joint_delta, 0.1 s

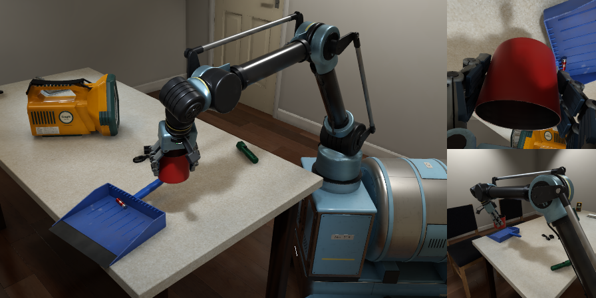R joints -47 35 94 -24 102 117, 857 502 198, 14 -43 -89, 95 31 0, 84. Camera 743 1475 770, -2 -88 -47, -100 0 4

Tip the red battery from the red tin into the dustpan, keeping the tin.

done
